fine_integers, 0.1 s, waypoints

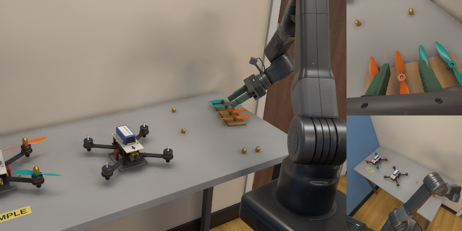R 529 -161 64, 42 67 -61, 84 -54 0, 46. Camera -379 734 624, 74 -51 -45, -56 -83 3
52868,-16063,6442,-21873,-11988,-10694,4623

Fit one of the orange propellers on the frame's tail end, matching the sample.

52595,-15797,5426,-21871,-11991,-10700,3423
